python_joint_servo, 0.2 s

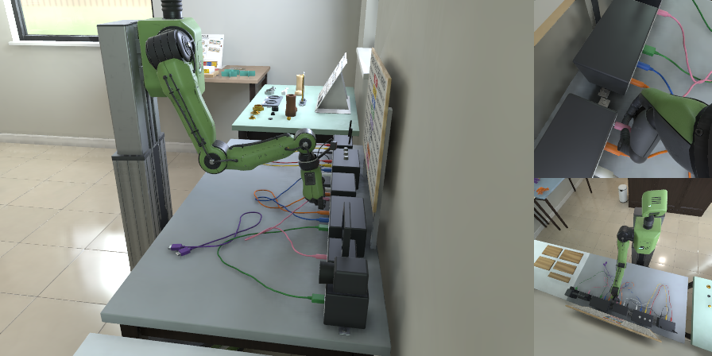R joints 16 4 91 -95 107, 540 -184 35, 35 52 -78, -12 -80 -58, 0, tips 14 37 105, 18 57 108, 6 45 63, -10 43 56. Torso joints 763. Base. Camera 400 -1417 663, -4 91 -41, 100 4 0
arm.servo_j([0.280, 0.072, 1.591, -1.660, 1.871])
arm.gripper.move(0.000)
arm.move_thumb(0.014, 0.037, 0.105)
arm.move_index(0.018, 0.057, 0.108)
arm.move_middle(0.006, 0.045, 0.063)
arm.move_ring(-0.010, 0.043, 0.056)
torso.move(0.763)
base.move(0.000, 0.000, 0.000)

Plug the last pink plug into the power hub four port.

arm.servo_j([0.297, 0.070, 1.573, -1.653, 1.869])
arm.move_thumb(0.019, 0.053, 0.096)
arm.move_index(0.022, 0.039, 0.095)
arm.move_ring(-0.010, 0.043, 0.055)
base.move(0.000, 0.000, 0.001)
